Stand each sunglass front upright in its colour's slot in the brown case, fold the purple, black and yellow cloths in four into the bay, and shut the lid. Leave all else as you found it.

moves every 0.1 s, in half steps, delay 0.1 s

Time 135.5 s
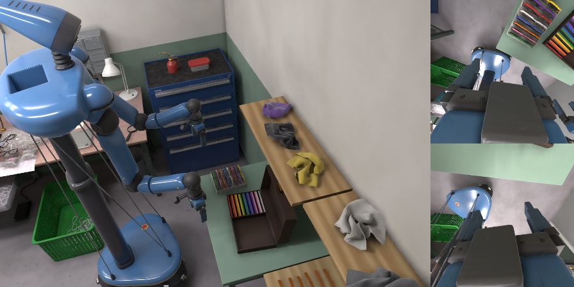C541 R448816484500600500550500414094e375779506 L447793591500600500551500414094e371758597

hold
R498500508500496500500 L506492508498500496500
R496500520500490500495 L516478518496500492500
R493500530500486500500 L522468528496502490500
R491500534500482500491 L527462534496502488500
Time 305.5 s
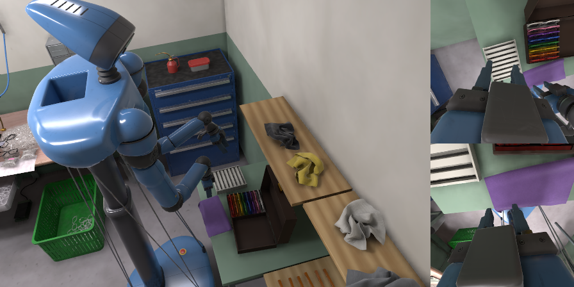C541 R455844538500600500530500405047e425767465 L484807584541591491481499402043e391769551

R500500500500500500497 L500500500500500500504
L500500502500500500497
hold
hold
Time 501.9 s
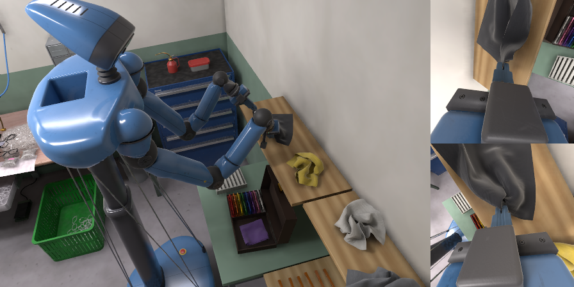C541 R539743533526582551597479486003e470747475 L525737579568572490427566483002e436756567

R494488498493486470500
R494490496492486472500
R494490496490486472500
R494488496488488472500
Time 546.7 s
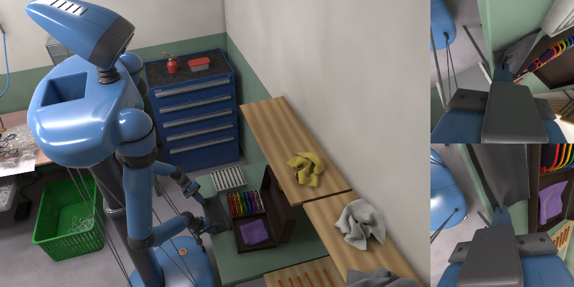C541 R462862488548584525584448513002e402764420 L447862534560569459578439512002e360763540

hold
hold
hold
hold
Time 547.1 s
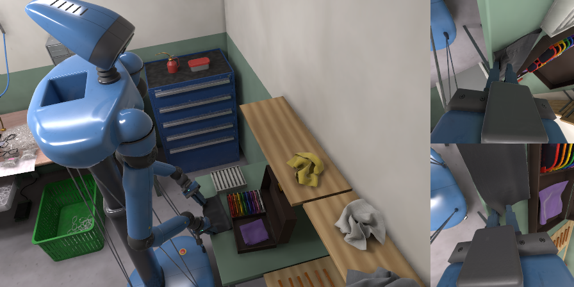C541 R462862488548584525584448513018e402764420 L447862534560569459578439512016e361763540

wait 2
R494486494 L492490504502498506500
R488474488 L484482510506496514500
R484472486 L480474512508494518500
R484472486 L478470514510492518500
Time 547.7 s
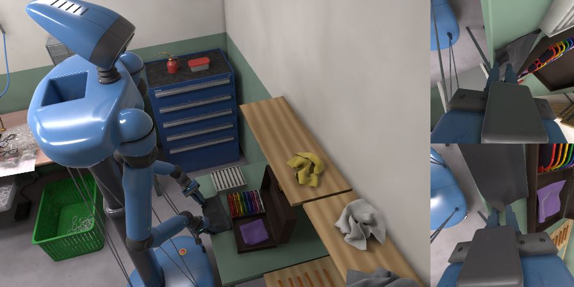C541 R461859487548584525584448513018e400762415 L445859536556574462582444512016e355761540

R486472486 L478466514512492520500
R486472486 L480466514510492520500
R486472486 L484470514508492518500
R488474488 L486478510508492514500
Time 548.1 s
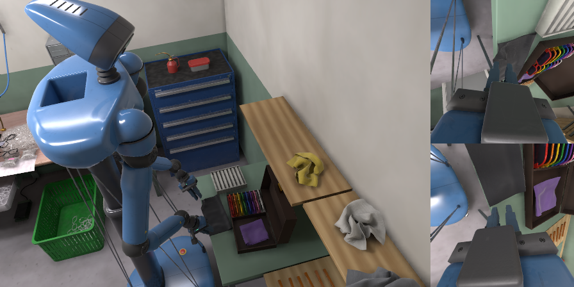C541 R457852484548584525584448513018e399759408 L440852539546584472589456513016e348758543

R492484492 L494488504506496508500
L498496502
hold
hold
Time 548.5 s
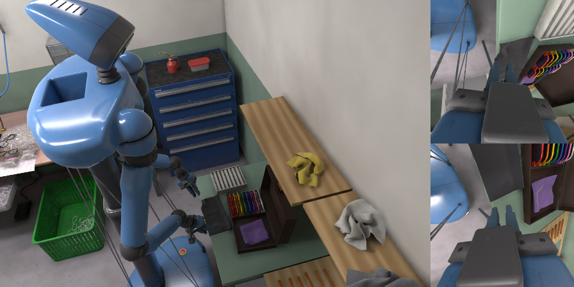C541 R456849482548584525584448513018e399757406 L439849540543587476590460514016e346757545

L506500496502504504497
L514500494506508508494
L522500494510512512500
L524502494512514514491
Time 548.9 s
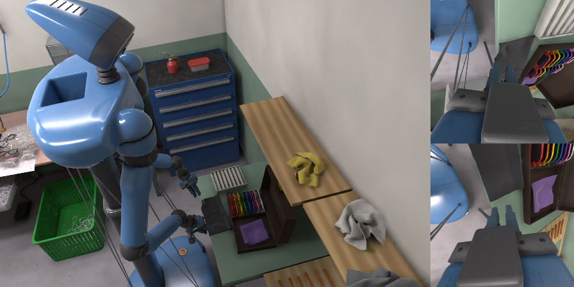C541 R456850482548584525584448513018e399758406 L440850539539589476592462510016e348758548

L526504492514514514500
L526508490516516516495
L526514492516518518500
L524518492516518518500
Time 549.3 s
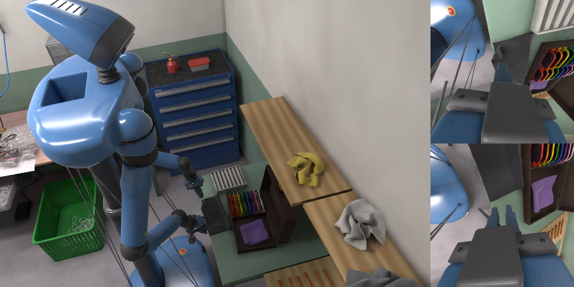C541 R456850482548584525584448513018e399758406 L447851537525595484596474494000e361764555

L522522492516516518500
L520526494516516516500
L514528496514518516500
L510530498514516516500
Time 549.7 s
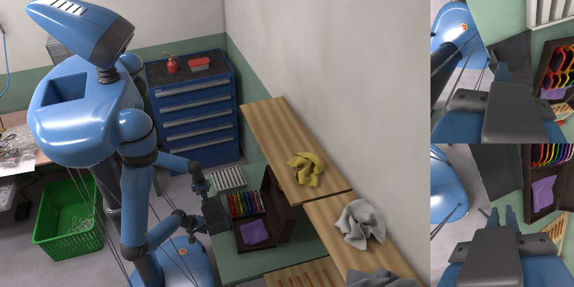C541 R456850482548584525584448513018e399758406 L451857536511599494597488479000e375768555

L508528498508510510500
L506526498
L502524498
L502520498
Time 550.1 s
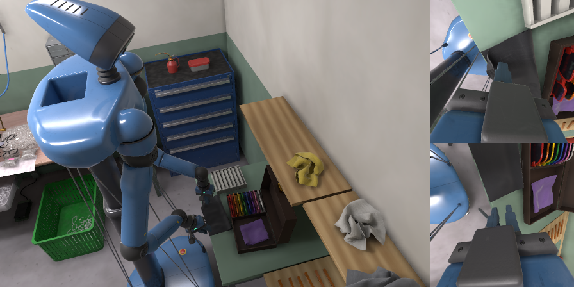C541 R456850482548584525584448513018e399758406 L453863535504600498596495472000e381769554

L494512502
L488502504
L482500504
L478500506
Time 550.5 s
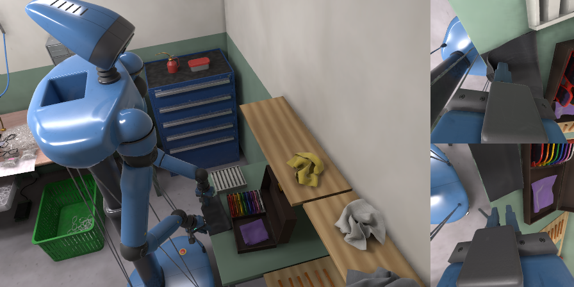C541 R456850482548584525584448513018e399758406 L452865536505600498596495472000e381769554

L478500506
L478502506
L480502504
L486500504
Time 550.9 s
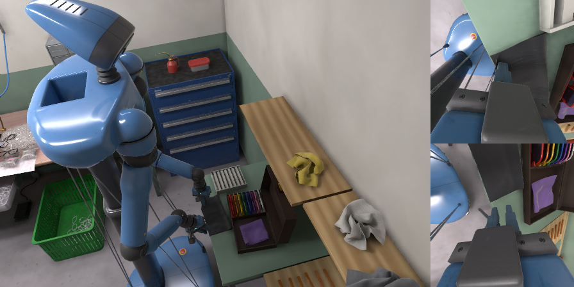C541 R456850482548584525584448513018e399758406 L446866537505600498596495472000e376768555

L492500502
hold
hold
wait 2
L500502500
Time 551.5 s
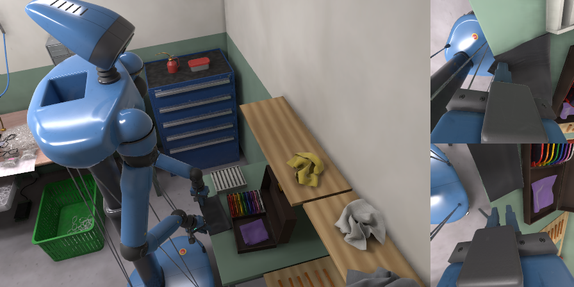C541 R456850482548584525584448513018e399758406 L445866537505600498596495472000e375768555

L500504500
L500506500
L500506500
L500506500
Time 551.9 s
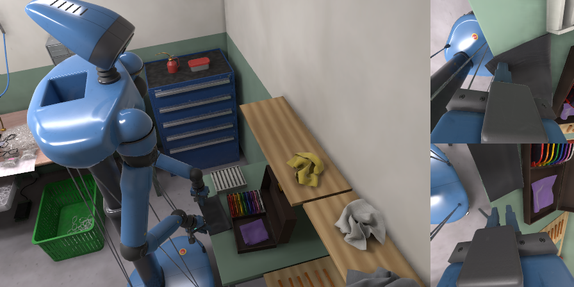C541 R456850482548584525584448513018e399758406 L445866537505600498596495472000e375768555

hold
hold
L500506500500500500500
hold
L500504500
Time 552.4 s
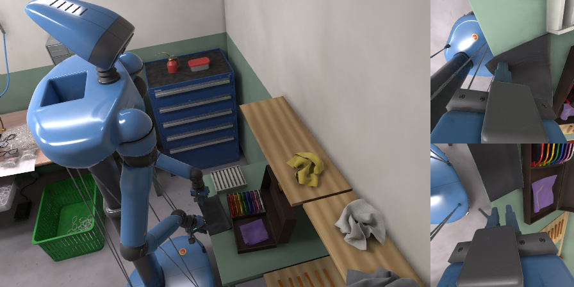C541 R456850482548584525584448513018e399758406 L445866537505600499596495472000e375768555

hold
hold
L500506500
hold
hold
L500504500
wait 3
L500488504496500498500
L500472506494500498500
